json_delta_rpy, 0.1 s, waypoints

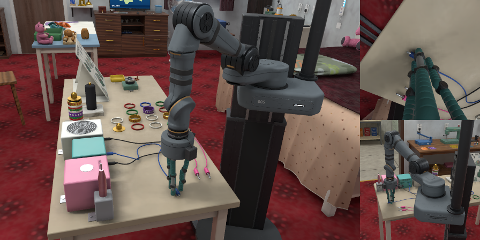R 396 -289 13, 0 0 -100, 36 -93 0, 24. Base. Camera 1216 -187 652, -90 -11 -43, -14 99 5

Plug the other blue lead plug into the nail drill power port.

{"arm": {"position": {"x": -0.2, "y": 0.1, "z": 0.0}, "rotation": {"roll": 0.5, "pitch": 0.1, "yaw": -0.2}, "grip": 0.00}, "base": {"forward": -0.1, "left": 0.0, "turn_left": 0.0}}
